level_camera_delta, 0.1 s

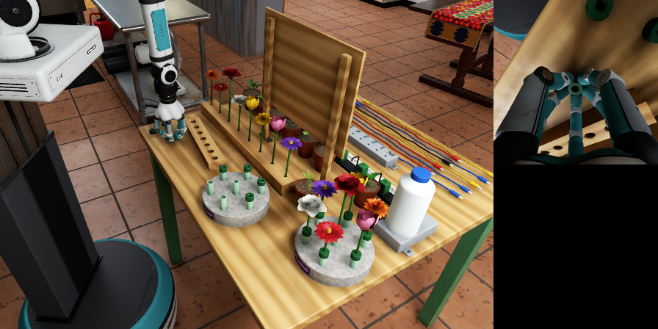R -267 763 1148, 0 100 0, 93 0 36, 18, tips 0 -18 146, 17 -5 147, 10 14 146, -9 14 146, -16 -5 147. Base. Camera 1578, 1 61 79, 100 -1 0

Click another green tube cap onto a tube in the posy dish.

R500500500500500500486t500508496i486504492m492489492r507489493l514505492 B500500500
